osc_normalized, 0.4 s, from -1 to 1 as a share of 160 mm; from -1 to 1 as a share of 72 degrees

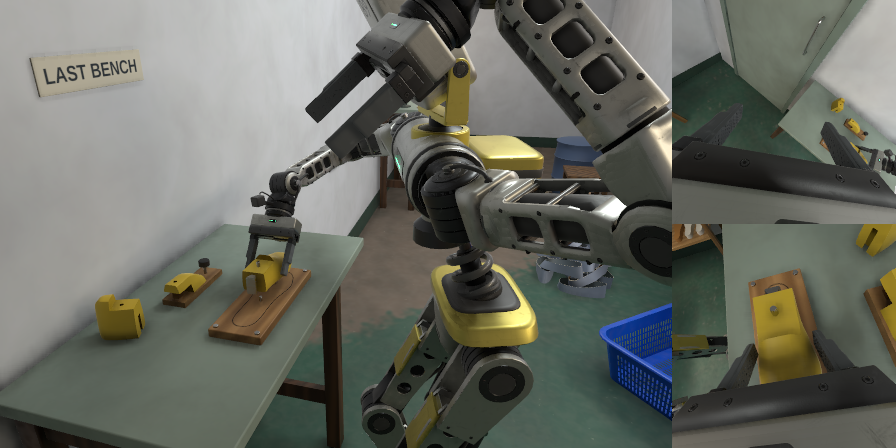R 395 -119 80, 19 62 -76, 96 -29 0, 77. L 227 384 502, 74 10 -66, 21 -97 9, 110. Base. Camera 212 865 592, 2 -92 -38, -100 -1 -2

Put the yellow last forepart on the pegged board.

[-0.009, -0.011, -0.125, 0.000, 0.000, 0.000, -0.22, 0.000, 0.000, 0.000, 0.000, 0.000, 0.000, -1.00, 0.000, 0.000, 0.000]
